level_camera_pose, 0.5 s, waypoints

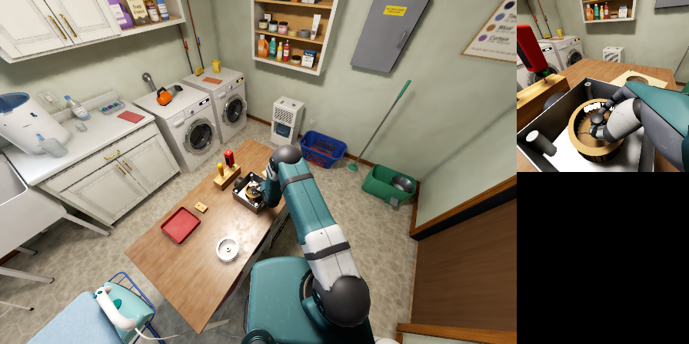R -22 879 576, -63 74 26, 46 9 88, 15, tips 15 25 124, 15 67 125, 7 44 74. Base. Camera 955, 0 78 63, 100 0 0
R494720394437574526546509588015t500500500i500500500m500500500 B500500500

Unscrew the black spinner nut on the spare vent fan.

R494720394464593499517507598000t502523493i503477492m500500495
